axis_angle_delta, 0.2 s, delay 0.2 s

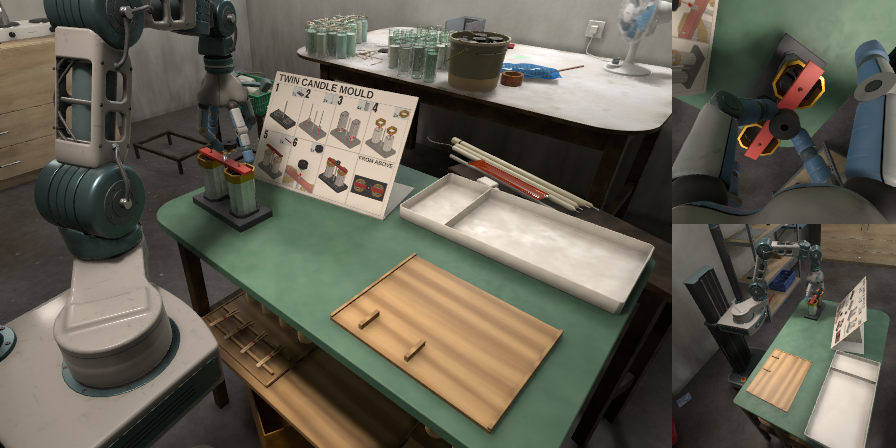R 518 246 189, 0 0 -100, -94 33 0, 28, tips 0 -23 157, 99 0 155, 0 25 157, -97 0 156. Base. Camera -123 -501 602, 68 48 -55, 58 -82 0

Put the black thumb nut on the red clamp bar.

position: 0.0 2.3 -0.8; rotation: 0.13 -0.21 0.97 1.8; gripper: 1.4; thumb: 0.0 0.7 -0.3; index: 0.0 0.0 0.0; middle: 0.0 -1.2 -0.5; ring: 0.0 0.0 0.0
base: 0.0 0.0 0.0
